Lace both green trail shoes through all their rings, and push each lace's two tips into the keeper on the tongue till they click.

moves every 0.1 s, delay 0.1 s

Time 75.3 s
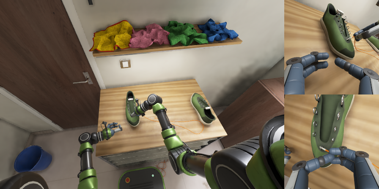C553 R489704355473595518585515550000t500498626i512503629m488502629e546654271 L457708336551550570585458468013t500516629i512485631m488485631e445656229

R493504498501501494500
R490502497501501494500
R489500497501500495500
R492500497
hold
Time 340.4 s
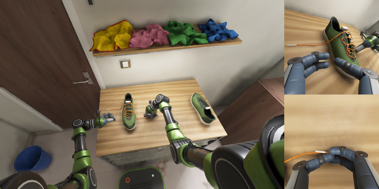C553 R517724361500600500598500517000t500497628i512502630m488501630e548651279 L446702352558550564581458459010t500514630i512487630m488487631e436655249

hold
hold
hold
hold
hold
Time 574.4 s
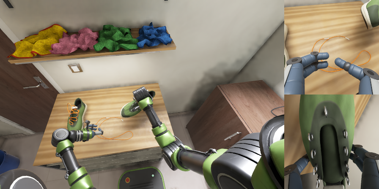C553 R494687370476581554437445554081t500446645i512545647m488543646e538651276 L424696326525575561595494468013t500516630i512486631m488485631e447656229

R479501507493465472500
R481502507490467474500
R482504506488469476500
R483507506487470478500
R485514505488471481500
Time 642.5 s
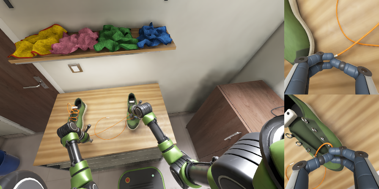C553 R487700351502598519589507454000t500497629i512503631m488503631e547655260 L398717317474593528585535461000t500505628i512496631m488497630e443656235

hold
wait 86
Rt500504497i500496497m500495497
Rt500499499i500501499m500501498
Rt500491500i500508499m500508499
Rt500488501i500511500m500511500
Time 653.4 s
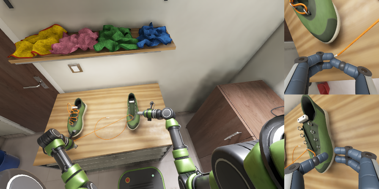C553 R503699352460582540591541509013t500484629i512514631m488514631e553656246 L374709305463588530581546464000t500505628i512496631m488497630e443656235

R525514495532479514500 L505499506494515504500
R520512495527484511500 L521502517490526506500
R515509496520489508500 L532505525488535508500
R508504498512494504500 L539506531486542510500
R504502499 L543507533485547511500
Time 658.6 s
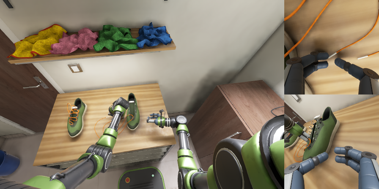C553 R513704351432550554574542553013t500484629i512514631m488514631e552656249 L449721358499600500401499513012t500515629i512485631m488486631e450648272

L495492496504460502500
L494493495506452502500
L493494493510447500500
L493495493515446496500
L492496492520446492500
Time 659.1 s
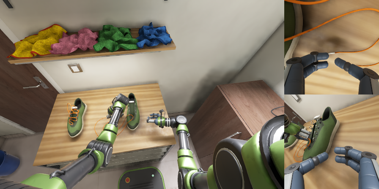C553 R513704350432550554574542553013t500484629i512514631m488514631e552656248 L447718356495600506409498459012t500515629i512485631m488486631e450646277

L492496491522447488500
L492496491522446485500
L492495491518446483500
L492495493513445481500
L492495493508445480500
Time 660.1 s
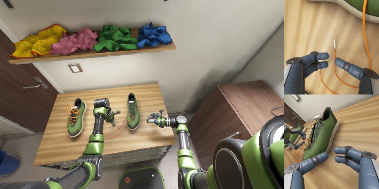C553 R513704351432550554574542553013t500484629i512514631m488514631e552656249 L441715352497595532544530415013t500515629i512485631m488486631e441652263

L493495496479446486500
L493495496480447489500
L494495495484450494500
L495496495489455497500
L497496495494463500500
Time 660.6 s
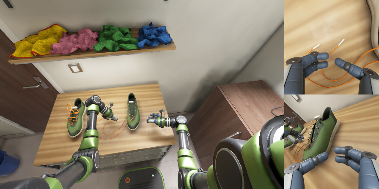C553 R513704350432550554574542553013t500484629i512514631m488514631e552656248 L438713350501600506594501466013t500515629i512485631m488486631e437650268

L498497496497473501500
hold
hold
L500500499500498500500
L500500499
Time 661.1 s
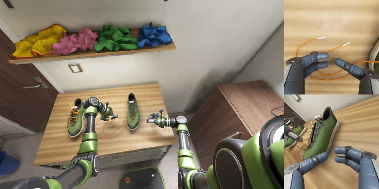C553 R513704351432550554574542553013t500484629i512514631m488514631e552656249 L437712350500600500600500501013t500515629i512485631m488486631e437651265

R500499499
Lt500498500i500502500m500502500
L503505500500499500500t500498499m500502499
L508513503500498500500t500499500m500502500
L513521505500497500500t500497499i500502499m500502499
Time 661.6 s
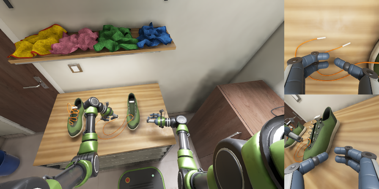C553 R513704351432550554574542553013t500484629i512514631m488514631e552656249 L438713350500600500600500502010t500514629i512487631m488487631e437651264

L515526507500497500500t500499500i500501500m500501500
L512524505501497500500
L508519503
L504515501
L501512500
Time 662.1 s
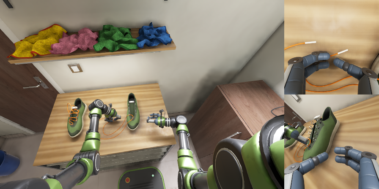C553 R513704350432550554574542553013t500484629i512514631m488514631e552656248 L442722352500600500600500506007t500513629i512488630m488488630e438650266

L500509499500500500500
hold
Lt500501501
hold
Lt500501502
hold
Lt500497502i500505500m500505500
hold
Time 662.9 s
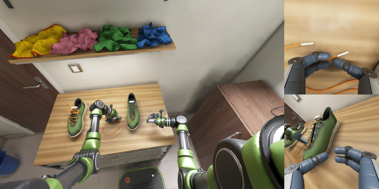C553 R513704351432550554574542553013t500484629i512514631m488514631e552656249 L442725352500600500600500506007t500512628i512488630m488488630e438650268

Lt500496501i500505500m500505500
Lt500496501i500505500m500505500
Lt500500501i500501499m500501499
Lt500496498i500504498m500504498
Lt500492495i500507496m500507496
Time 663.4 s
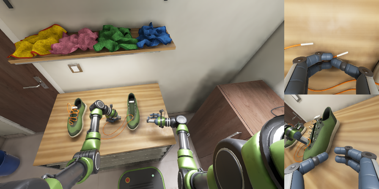C553 R513704351432550554574542553013t500484629i512514631m488514631e551656249 L442725352500600500600500506000t500507628i512494630m488495630e437650268

Lt500490493i500509495m500509495
Lt500492495i500507496
hold
Li500507497m500506497
hold
hold
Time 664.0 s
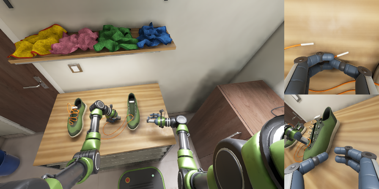C553 R513704351432550554574542553013t500484629i512514631m488514631e552656249 L442725352500600500600500506000t500503626i512497629m488498629e438650267

Lt500492495
L500498499
L500494499
L501486499i500507496
L501474499501502500500m500506496
L502460499503504499500
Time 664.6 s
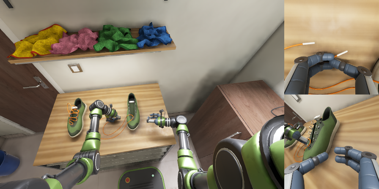C553 R513704351432550554574542553013t500484629i512514631m488514631e552656248 L442723352500600500600500506000t500503627i512497629m488498629e438650267

L503443499504507498500
L506430499506509498500
L513424499507512498500
L527430501509516498500
L547448504512519497500
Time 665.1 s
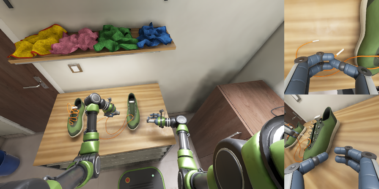C553 R513704351432550554574542553013t500484629i512514631m488514631e552656249 L445698352503600508600498495000t500503627i512497629m488498629e439651264

L561469507513520498500
L565488509511517498500
L559500510508512499500
L548506511505507499500
L536508509
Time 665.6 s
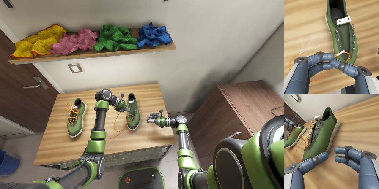C553 R513704351432550554574542553013t500484629i512514631m488514631e551656249 L468689356508597521596498472000t500503627i512497629m488498629e443651264

L521506505
L510503502
hold
hold
hold
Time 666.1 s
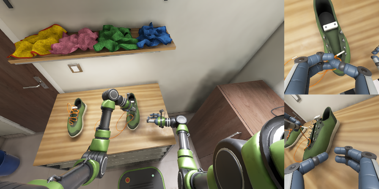C553 R513704351432550554574542553013t500484629i512514631m488514631e552656248 L475691358509597522595498470000t500503627i512497629m488498629e446651266

hold
hold
L499503501500504501500
L499507503500507502500
L499511504499510502500
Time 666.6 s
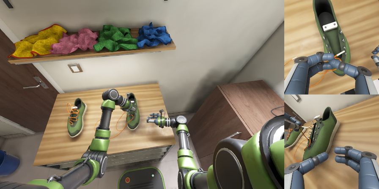C553 R513704351432550554574542553013t500484629i512514631m488514631e552656249 L475691359509597522595499468000t500503627i512497629m488498629e446651266

L499513504499510503500
L501512503
L503510502500504501500
hold
hold
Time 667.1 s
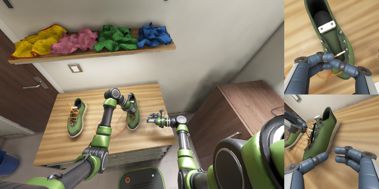C553 R513704350432550554574542553013t500484629i512514631m488514631e552656248 L476696360508598520591501459000t500503627i512497629m488498629e446649270

hold
L500500499
hold
hold
hold
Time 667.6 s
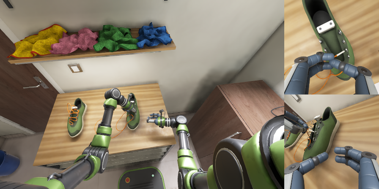C553 R513704351432550554574542553013t500484629i512514631m488514631e552656248 L476697360509598520591501458000t500503627i512497629m488498629e446649270

L501501499
L503502499
L505503499
L505503499
L505503499
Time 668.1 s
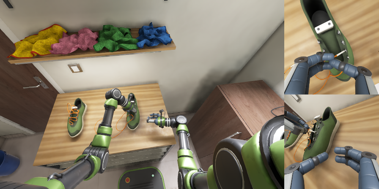C553 R513704351432550554574542553013t500484629i512514631m488514631e552656248 L477698360508598520591501458000t500503627i512497629m488498629e447649271

L505502499
L504501499
hold
hold
hold
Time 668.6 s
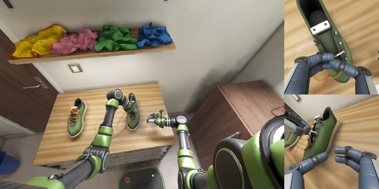C553 R513704351432550554574542553013t500484629i512514631m488514631e552656248 L479699360508598520591501458000t500503627i512497629m488498629e447649271

hold
hold
hold
L501500499500500502500
L503501499500500503500
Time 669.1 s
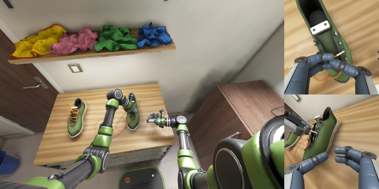C553 R513704351432550554574542553013t500484629i512514631m488514631e552656248 L479699360508598520591501458000t500503627i512497629m488498629e447649271

L504502499501500505500
L505502499501500506500
L505502498500500507500
L506502499500500507500
L508503499500500508500
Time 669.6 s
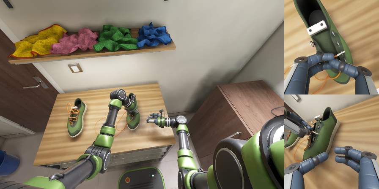C553 R513704351432550554574542553013t500484629i512514631m488514631e552656249 L480700360501598521591508458000t500503627i512497629m488498629e449649271

L508504499500500507500
L507503499500500505500
hold
hold
hold
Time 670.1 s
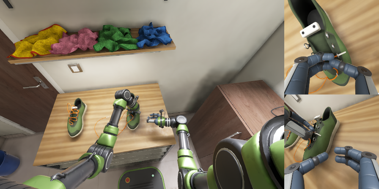C553 R513704351432550554574542553013t500484629i512514631m488514631e551656248 L483701360494598521590515458000t500503627i512497629m488498629e451648272

hold
hold
hold
Rt500501499i500499499m500499499 Lt500493496i500506497m500505497
Rt500504498i500497499m500497499 Lt500499499i500501499m500500499
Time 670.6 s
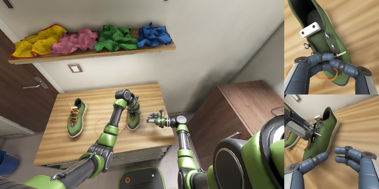C553 R513704351432550554574542553013t500484629i512514631m488514631e552656248 L483701360494598521590515458000t500503627i512497629m488498629e451648272

Rt500501500i500499500m500499500 Lt500505502i500495501m500494501
Rt500502499i500498499m500498499 Lt500508502i500493501m500492501
Rt500499501i500501500m500501500 Lt500507502i500494501m500494501
Ri500501501 Lm500496501
Ri500501501m500501501 L499498499t500501501
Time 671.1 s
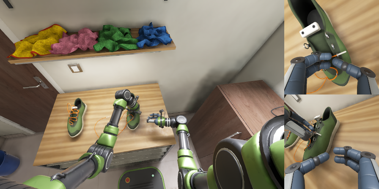C553 R513704351432550554574542553010t500486629i512513630m488513630e552656248 L483701360494598521590515458002t500511629i512491630m488491630e451648272

hold
L500495499
L500492499
R497498501498498498500 L499488499
R492495505494495495500 L497486498
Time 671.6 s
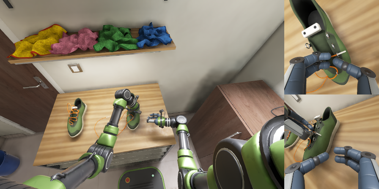C553 R513704351432550554574542553011t500486629i512513631m488514631e552656248 L483699360494598521590515458004t500511630i512490631m488490630e451648272

R484491511489491492500 L490486498
R477488517483486489500 L480487497
R472486521479483487500 L472489496
R469486523477480487500 L469490496
R468488520480482489500 L474493497
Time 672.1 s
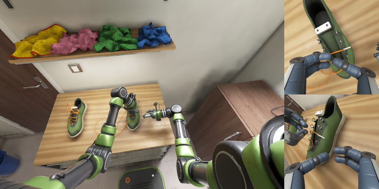C553 R505701356433567532570544556011t500486629i512513631m488514631e552655261 L476694360494598521590515458004t500511630i512490631m488490630e449648271

R468494513485487492500 L484495498
R473498505491492495500
hold
hold
R498499499 L500499498
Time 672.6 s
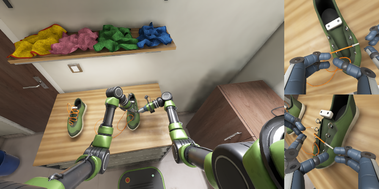C553 R495700359436576509565548559011t500486629i512513631m488514631e550651279 L472693359494598521590515458004t500511630i512490631m488490630e448649270

hold
hold
hold
hold
R497501499500501497500 L492499498504499495500t500503500i500497500m500497500
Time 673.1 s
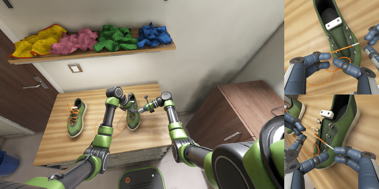C553 R495700360436576509565548559011t500486629i512513631m488514631e549651280 L471693359494598521590515458004t500511630i512490631m488490630e448649270

R494504500499501494500 L484498496509498490500
R492506500499502491500 L472499494515496481500
R491506501498502491500 L463500492520495473500
R492506500499501492500 L459505488524494465500
R494506500 L460510484526494461500
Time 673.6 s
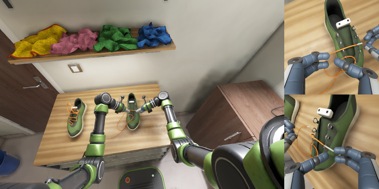C553 R492702360443582509570543557011t500486629i512513631m488514631e548651280 L463693358514592536593500463010t500514630i512487631m488487630e443652260

R495506500500500497500 L467517480526494460500
R497505500 L475522479524494462500
R499503500 L483521481520495469500
L488517485515496476500
L493510491509498485500
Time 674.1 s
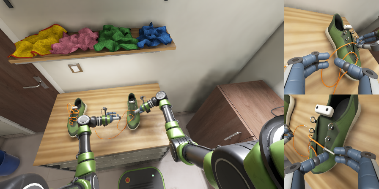C553 R491704361447584509572540557011t500486629i512513630m488514631e547651282 L453700352550559563586465464010t500514630i512487631m488487630e440656244

L497505495
hold
L500500498501500500500
hold
L501500499
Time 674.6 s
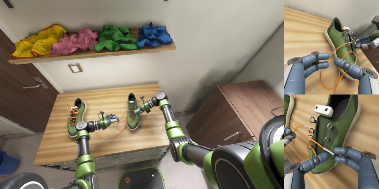C553 R491704361447584509572540557011t500486629i512513630m488514631e547651282 L451702350555550567583458463010t500514630i512487631m488487630e439656243

hold
hold
L500499499
hold
hold
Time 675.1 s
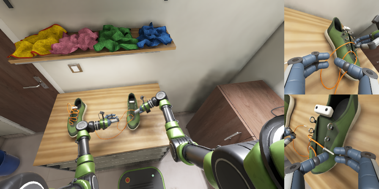C553 R491704361447584509572540557011t500486629i512513630m488514631e547651282 L452702350555550567583459463010t500514630i512487631m488487630e439656243

hold
hold
Rt500505500i500495500m500495500
hold
Rt500505500i500495500m500495500
R499500498t500505500i500495500m500495499
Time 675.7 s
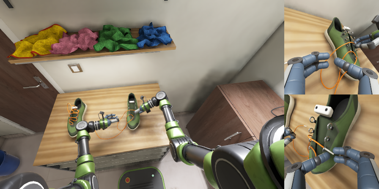C553 R491704361446584509572540557004t500489629i512510630m488511631e547651282 L451702350555550567583459463010t500514630i512487631m488487630e439656243

Rt500505500i500495500m500495499
Rt500502499i500498500m500498499
Rt500506496i500496498m500495498
Rt500509494i500493496m500493496
hold
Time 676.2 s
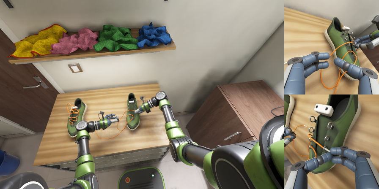C553 R491704361447584509572540557000t500494628i512505630m488505630e547651281 L452702350555550567583459463010t500514630i512487631m488487630e439656243

Ri500493496m500494497
hold
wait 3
R502499500
R506498500
R512496500
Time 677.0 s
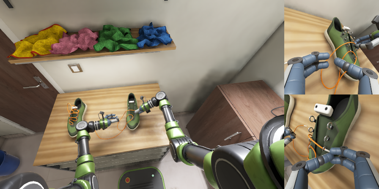C553 R491704361447584509572540557000t500496627i512505630m488503629e547651281 L452702350555550567583459463010t500514630i512487631m488487630e439656243

R520495498
R525494497
R528494496
R525494496
R516496497
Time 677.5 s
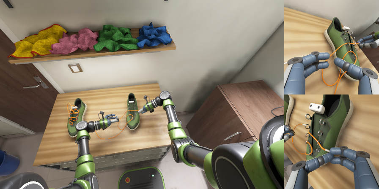C553 R498703360446584509572540557000t500496627i512505630m488503629e549651280 L452702350555550567583459463010t500514630i512487631m488487630e439656243

hold
hold
hold
hold
hold
L504499502495503499500
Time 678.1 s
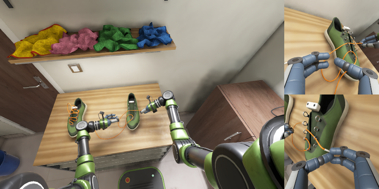C553 R502702360447584509572540557000t500496627i512505630m488503629e550652279 L452702350555550567583459463010t500514630i512487631m488487630e439656243

L508499506490506499500
L512499510484509498500
L515499513480512498500
L516499514478513497500
L517499514478514497500
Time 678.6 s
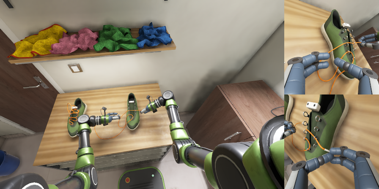C553 R502702360447584509572540557000t500496627i512505630m488503629e550652279 L456702353562559552578450463010t500514630i512487631m488487630e437654251

L517500514478514496500
L517501514479514496500
L517503512482512496500
L517506510486509497500
L516508506491506498500
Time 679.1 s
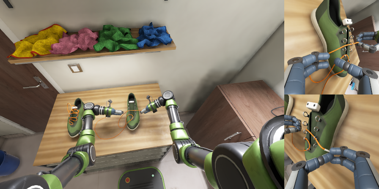C553 R502702360447584509572540557000t500496627i512505630m488503629e550652279 L463703358572566521568436465010t500514630i512487631m488487630e432647273

L514508503
L511507501
L508506500
hold
hold
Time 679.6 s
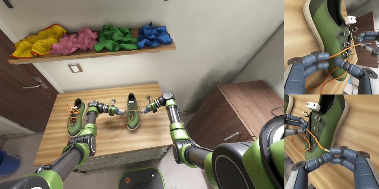C553 R502702360447584509572540557000t500496627i512505630m488503629e550652279 L467706360574566514566433467010t500514630i512487631m488487630e432642282

hold
hold
L502500500t500496500i500504500m500504500
L503500500t500495500i500505500m500505500
L503500500t500495500i500505500m500505500
Lt500495500i500505500m500505500
